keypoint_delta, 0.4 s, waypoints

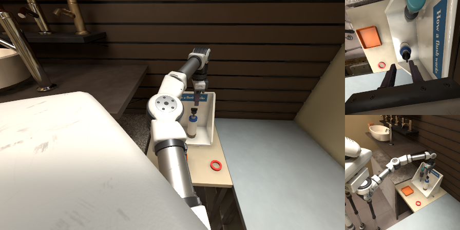R 121 365 616, 0 100 0, 1 0 100, 34. Base. Head 50 36. Camera 1494, 0 59 81, 100 0 0

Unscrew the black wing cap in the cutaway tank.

R499500510500502503500500503 B500500500
